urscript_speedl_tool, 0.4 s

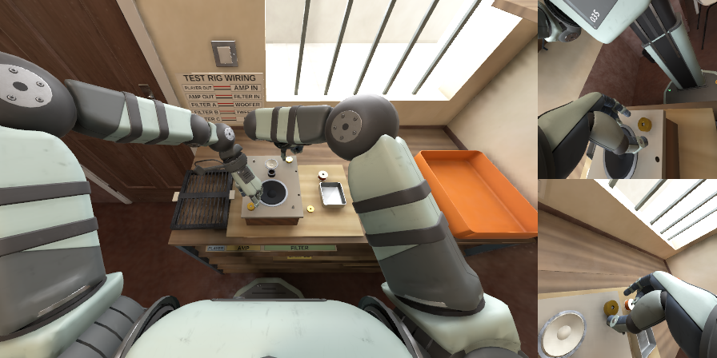R 78 488 448, 0 100 0, 78 0 63, 27, tips 13 12 105, 13 67 105, 5 37 62, -8 34 55. L -59 481 260, 0 100 0, -72 0 69, 27, tips 13 -12 105, 13 -67 105, 5 -36 62, -8 -34 55. Base. Head 0 55. Camera 635, 0 82 57, 100 0 0

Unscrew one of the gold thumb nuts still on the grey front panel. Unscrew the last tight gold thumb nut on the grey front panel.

speedl(in_tool([0.001, -0.001, 0.000, 0.00, 0.00, 0.00]), a=5) # right
rq_move(167) # right
set_thumb([0.000, 0.000, 0.000]) # right
set_index([0.000, 0.000, 0.000]) # right
set_middle([0.000, 0.000, 0.000]) # right
set_ring([0.000, 0.000, 0.000]) # right
speedl(in_tool([0.007, -0.011, 0.008, 0.00, 0.00, 0.14]), a=5) # left
rq_move(170) # left
set_thumb([0.000, 0.000, 0.000]) # left
set_index([0.000, 0.000, 0.000]) # left
set_middle([0.000, 0.000, 0.000]) # left
set_ring([0.000, 0.000, 0.000]) # left
set_base([0.000, 0.000, 0.000])
set_head([0.00, 0.00])
